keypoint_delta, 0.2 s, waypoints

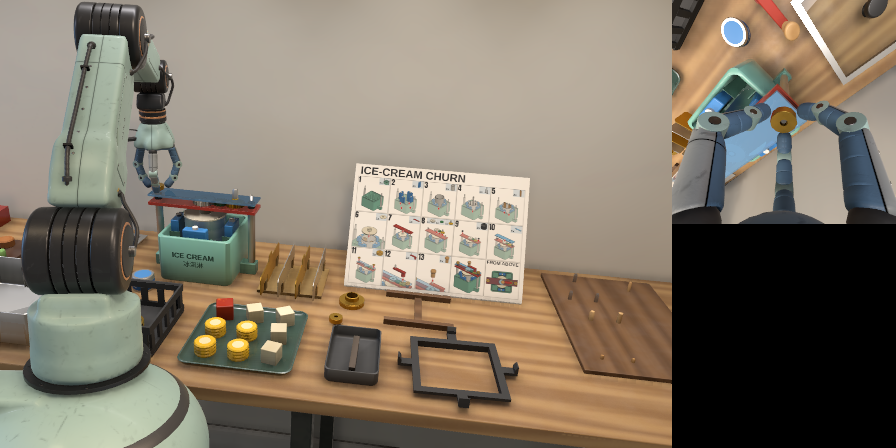R -402 469 1305, 0 100 0, -15 0 99, 34, tips 0 -25 146, 22 13 146, -21 13 147. Base. Camera 679, 2 39 92, 100 -5 0

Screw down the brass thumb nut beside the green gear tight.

R500500500528500508472500493t500501500i500500500m500499500 B500500500
